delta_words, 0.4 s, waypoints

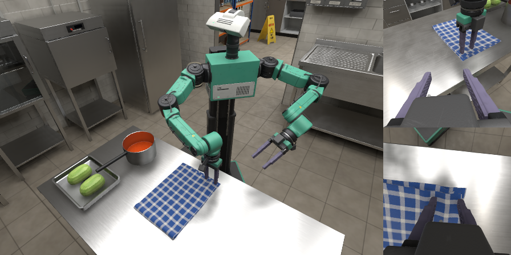R 56 797 640, 0 100 0, 80 0 -60, 38. L 263 691 645, -77 53 -36, -42 0 91, 60. Camera 831, -3 61 79, 100 4 0

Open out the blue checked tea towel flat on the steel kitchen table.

R right 1 near 6 ccw 25 L right 0
